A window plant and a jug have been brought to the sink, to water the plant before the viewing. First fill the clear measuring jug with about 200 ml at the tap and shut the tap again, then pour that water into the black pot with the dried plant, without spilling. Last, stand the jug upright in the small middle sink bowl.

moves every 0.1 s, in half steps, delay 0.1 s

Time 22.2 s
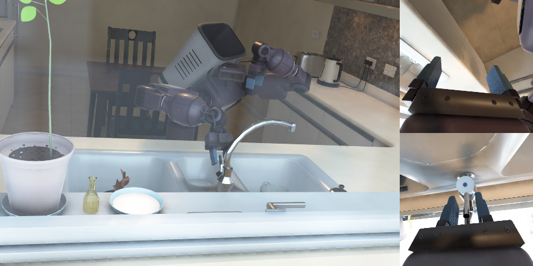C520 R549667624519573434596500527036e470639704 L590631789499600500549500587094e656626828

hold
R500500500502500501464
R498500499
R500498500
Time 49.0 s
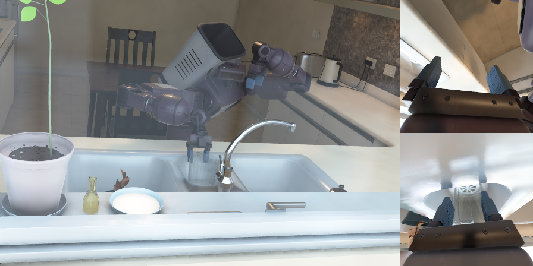C520 R531689670509594467596500527056e448646721 L590631789499600500549500587094e656626828

R495440515
R492428525
R489426534
R489432541e489488515
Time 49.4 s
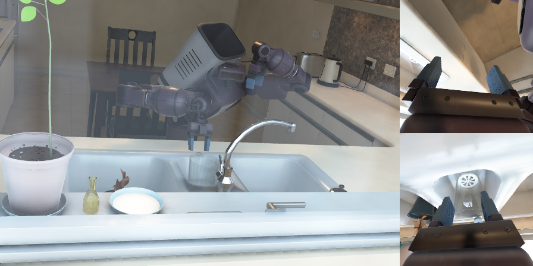C520 R529676675509594467596500527056e447646722 L590631789499600500549500587094e656626828

R490444537
R492462527
R495480515
R498492506
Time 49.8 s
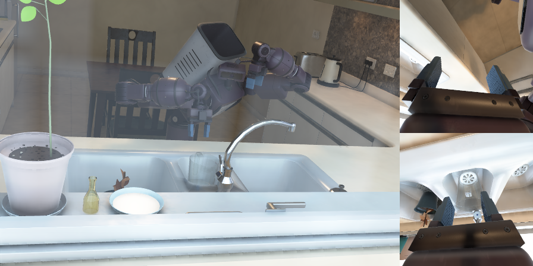C520 R527665682509594467596500527056e445644725 L590631789499600500549500587094e656626828

hold
hold
hold
hold
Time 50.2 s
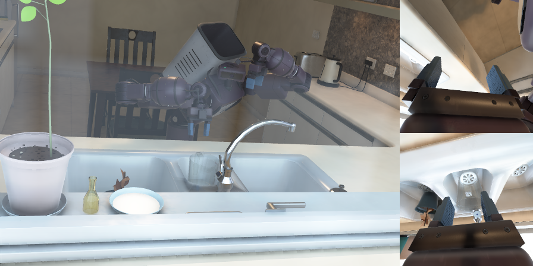C520 R527665682509594467596500527056e444644725 L590631789499600500549500587094e656626828

hold
hold
hold
hold
